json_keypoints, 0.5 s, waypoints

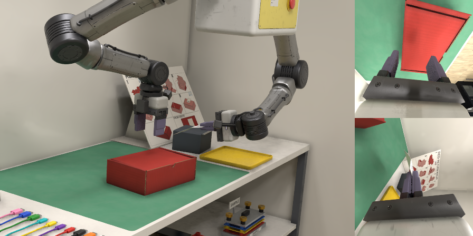R 189 -154 145, 98 2 -17, 17 0 98, 0. L 270 55 154, 1 -1 -100, -99 12 -1, 66. Camera -702 1506 546, 51 -84 -20, -85 -53 7
{"right": {"points": [71.3, -156.2, 166.0, 187.7, -154.2, 135.2, 191.2, -154.2, 155.1]}, "left": {"points": [269.8, 55.1, 273.6, 228.0, 59.7, 153.3, 312.9, 49.3, 153.8]}}

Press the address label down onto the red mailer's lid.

{"right": {"points": [60.6, 42.5, 146.1, 177.3, 30.3, 118.9, 180.1, 30.0, 138.7]}, "left": {"points": [270.4, 55.2, 273.6, 228.2, 59.9, 153.5, 313.2, 49.4, 153.7]}}
